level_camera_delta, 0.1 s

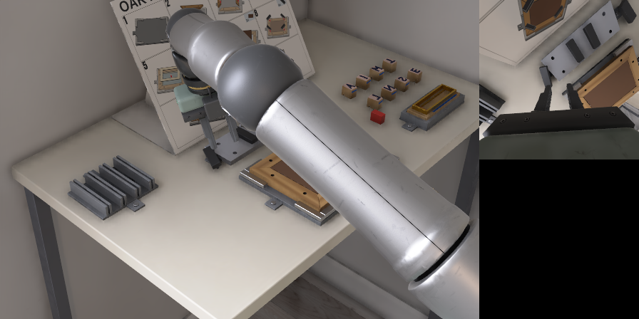R -27 750 1075, 22 97 8, 95 -24 22, 30. Camera 1665, 0 60 80, 100 0 0

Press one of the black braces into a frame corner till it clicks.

R480506507501490488500
